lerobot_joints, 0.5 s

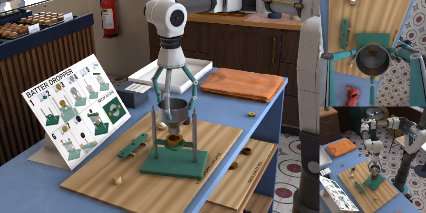R joints 91 23 -91 97 -89 90 78, 460 22 215, 0 0 -100, -100 9 0, 90, tips 0 -51 199, 45 26 200, -45 26 199. Torso joints 472. Base. Camera -232 905 765, 58 -69 -43, -78 -63 -5
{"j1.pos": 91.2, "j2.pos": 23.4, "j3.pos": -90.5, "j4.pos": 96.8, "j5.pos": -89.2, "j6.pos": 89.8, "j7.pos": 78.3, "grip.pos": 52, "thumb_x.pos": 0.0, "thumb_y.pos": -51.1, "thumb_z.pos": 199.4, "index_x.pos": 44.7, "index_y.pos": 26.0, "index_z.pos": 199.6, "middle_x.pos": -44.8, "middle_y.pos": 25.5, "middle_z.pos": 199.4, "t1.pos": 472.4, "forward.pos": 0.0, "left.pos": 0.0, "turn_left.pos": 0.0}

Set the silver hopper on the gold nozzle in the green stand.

{"j1.pos": 89.6, "j2.pos": 23.3, "j3.pos": -91.5, "j4.pos": 96.7, "j5.pos": -90.9, "j6.pos": 88.3, "j7.pos": 78.4, "grip.pos": 43, "thumb_x.pos": 0.0, "thumb_y.pos": -44.6, "thumb_z.pos": 199.1, "index_x.pos": 31.1, "index_y.pos": 20.3, "index_z.pos": 198.5, "middle_x.pos": -31.2, "middle_y.pos": 20.7, "middle_z.pos": 198.3, "t1.pos": 472.4, "forward.pos": 0.0, "left.pos": -0.1, "turn_left.pos": 0.0}
